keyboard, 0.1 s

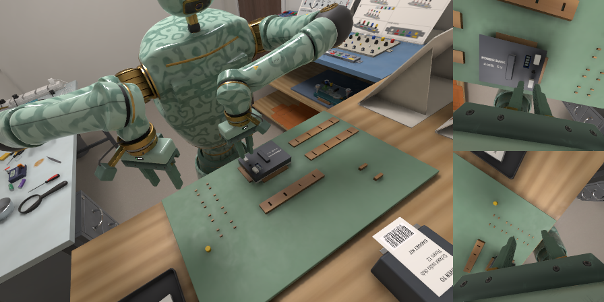R -217 367 313, -1 100 1, -96 -1 27, 53. L -33 454 463, 0 100 -1, -88 0 -48, 20. Base. Camera 533, -14 68 72, 98 20 0

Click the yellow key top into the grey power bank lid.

R> d10 f14 s14 x22 L> d17 r10 w8
